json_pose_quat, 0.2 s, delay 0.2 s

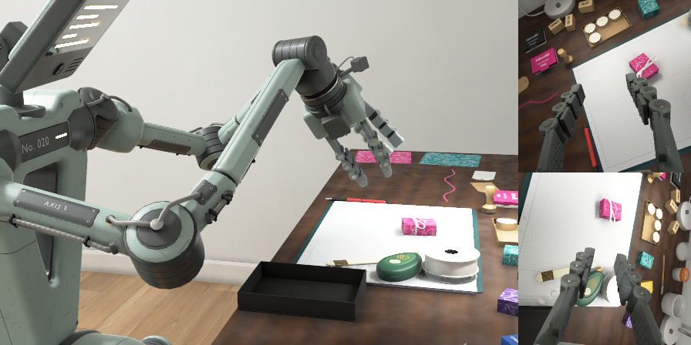R 622 138 158, 37 50 -78, 90 1 43, 30. L 628 381 154, 71 -8 -70, -21 -97 -10, 60. Camera 744 -967 422, -26 94 -24, 96 26 -2
{"right": {"position": [0.622, 0.138, 0.158], "rotation": [0.030, -0.624, -0.708, -0.329], "gripper": 0.030}, "left": {"position": [0.628, 0.381, 0.154], "rotation": [0.007, -0.914, 0.116, -0.390], "gripper": 0.060}}

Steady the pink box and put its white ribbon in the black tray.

{"right": {"position": [0.672, 0.205, 0.111], "rotation": [-0.020, -0.615, -0.748, -0.247]}, "left": {"position": [0.674, 0.370, 0.117], "rotation": [-0.005, -0.957, 0.064, -0.283]}}
